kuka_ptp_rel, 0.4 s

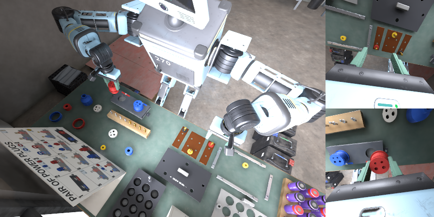R joints 125 57 -96 138 95 -88 73, 346 -219 111, 0 0 -100, 12 -99 0, 47. L joints 124 78 -84 126 -79 100 -130, 378 360 173, -1 -1 -100, 1 -100 1, 68. Torso joints 418. Base. Camera 686 270 754, -47 -25 -85, -51 86 3

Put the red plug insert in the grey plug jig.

R: PTP_REL {A1 -3.92, A2 -7.03, A3 -3.15, A4 -1.80, A5 -5.97, A6 2.89, A7 10.98}
R: GRIP(37.2)
L: PTP_REL {A1 0.01, A2 0.04, A3 0.01, A4 -0.06, A5 0.00, A6 0.00, A7 -0.10}
